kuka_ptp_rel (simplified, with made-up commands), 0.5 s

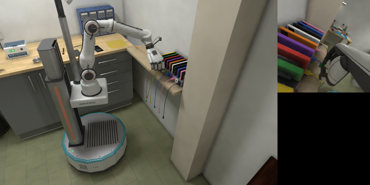R joints -9 7 105 -65 74 88, 624 -50 954, 17 0 -99, 22 -98 3, 2, tips 24 50 155, 26 80 157, 9 64 89, -14 61 80, -31 60 72. Torso joints 392. Base. Camera 241 -1273 1728, 13 78 -61, 98 -18 -1

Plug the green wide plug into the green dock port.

PTP_REL {A1 -0.04, A2 1.95, A3 -0.12, A4 -0.15, A5 -1.59, A6 2.03}
GRIP(0.0)
